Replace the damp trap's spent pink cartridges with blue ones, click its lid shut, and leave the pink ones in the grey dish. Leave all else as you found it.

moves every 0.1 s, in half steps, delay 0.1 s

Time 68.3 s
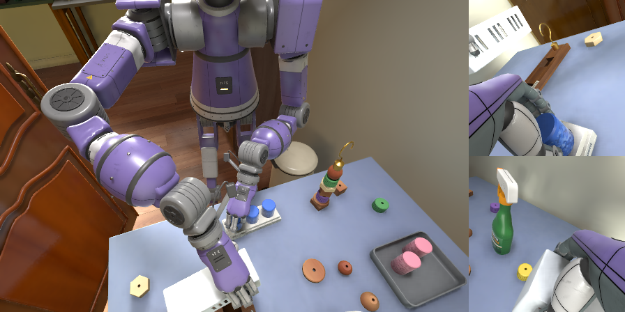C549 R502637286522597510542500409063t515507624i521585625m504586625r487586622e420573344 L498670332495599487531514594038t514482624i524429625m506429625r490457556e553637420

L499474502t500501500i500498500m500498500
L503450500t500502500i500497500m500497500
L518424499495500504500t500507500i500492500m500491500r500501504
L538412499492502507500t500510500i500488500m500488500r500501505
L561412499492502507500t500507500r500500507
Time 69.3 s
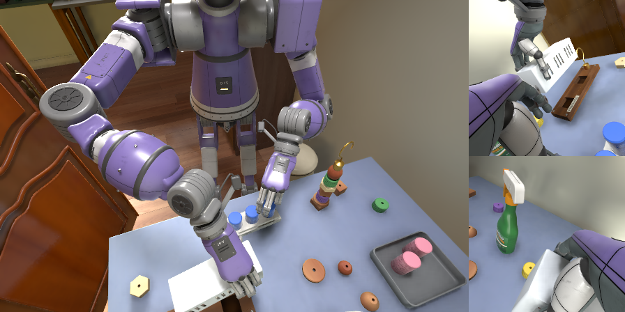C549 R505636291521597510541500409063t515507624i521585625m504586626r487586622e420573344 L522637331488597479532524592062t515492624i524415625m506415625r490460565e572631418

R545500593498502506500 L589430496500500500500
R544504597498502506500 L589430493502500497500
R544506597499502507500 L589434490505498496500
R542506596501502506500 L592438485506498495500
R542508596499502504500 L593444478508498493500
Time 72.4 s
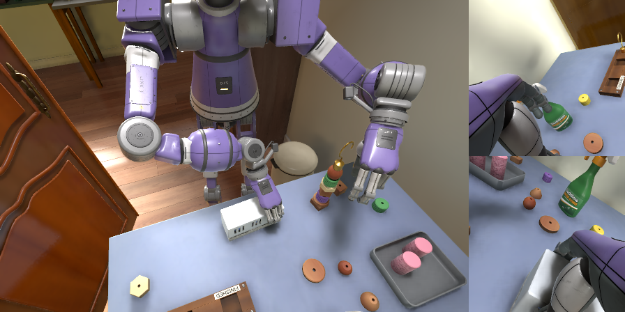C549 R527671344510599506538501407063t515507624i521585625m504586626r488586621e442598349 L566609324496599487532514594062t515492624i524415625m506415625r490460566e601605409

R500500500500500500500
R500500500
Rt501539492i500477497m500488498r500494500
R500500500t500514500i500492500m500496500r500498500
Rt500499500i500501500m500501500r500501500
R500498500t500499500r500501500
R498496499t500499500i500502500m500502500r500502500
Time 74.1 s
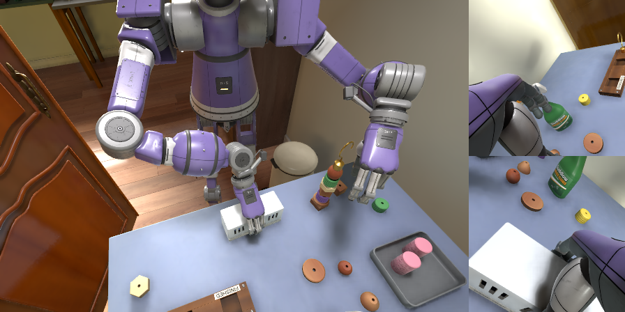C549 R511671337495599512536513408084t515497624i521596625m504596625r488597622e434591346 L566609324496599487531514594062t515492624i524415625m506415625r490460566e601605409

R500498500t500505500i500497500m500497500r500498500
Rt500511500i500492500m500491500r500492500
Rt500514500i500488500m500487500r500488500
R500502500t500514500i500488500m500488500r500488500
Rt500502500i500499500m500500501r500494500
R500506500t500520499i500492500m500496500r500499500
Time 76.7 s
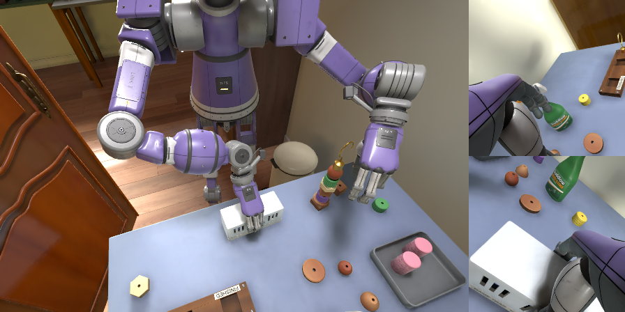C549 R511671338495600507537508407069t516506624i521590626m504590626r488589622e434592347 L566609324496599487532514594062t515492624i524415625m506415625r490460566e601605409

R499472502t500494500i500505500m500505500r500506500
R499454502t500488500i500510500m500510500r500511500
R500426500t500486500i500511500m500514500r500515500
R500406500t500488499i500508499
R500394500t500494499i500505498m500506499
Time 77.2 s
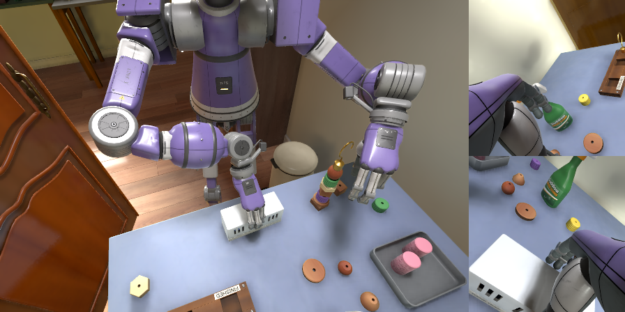C549 R511660338496600507536508407091t515495624i521601626m504600626r487601622e433586345 L566609324496599487532514594062t515492624i524415625m506415625r490460566e601605409

R500396500i500502499m500500499r500500499
R500416500i500502499r500498499
R500442500t500501500m500498500
R500470500i500503499
hold
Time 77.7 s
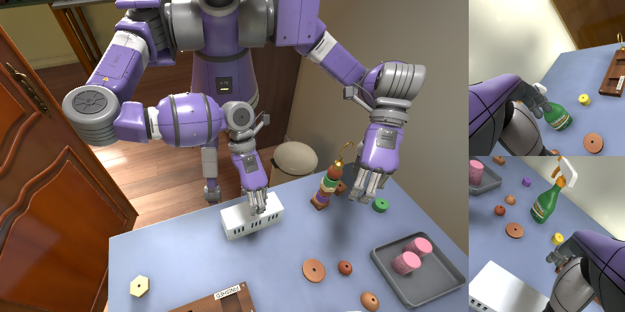C549 R511637338496600507536508407096t515489623i521600626m504605625r487605621e431573342 L566609324496599487532514594062t515492624i524415625m506415625r490460566e601605409

hold
hold
hold
hold
hold
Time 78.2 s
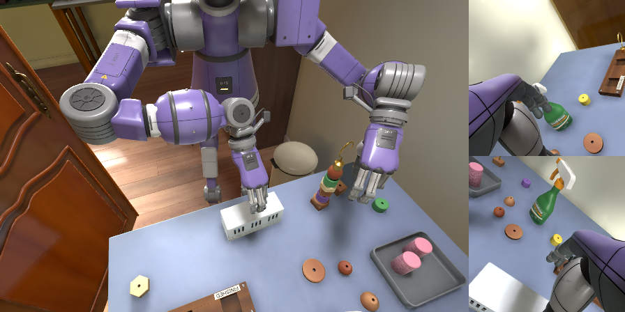C549 R511635338495600507536508407096t515490623i521601626m504604625r487604621e431572341 L566609324496599487532514594062t515492624i524415625m506415625r490460566e601605409

hold
hold
hold
hold
hold
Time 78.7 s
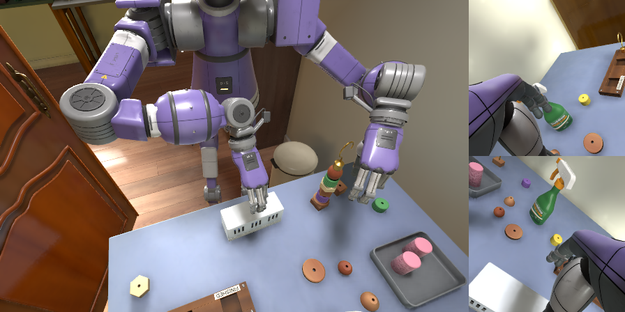C549 R511635338495600507536508407096t515490623i521602626m504604625r487604621e431572341 L566609324496599487532514594062t515492624i524415625m506415625r490460566e601605409

done
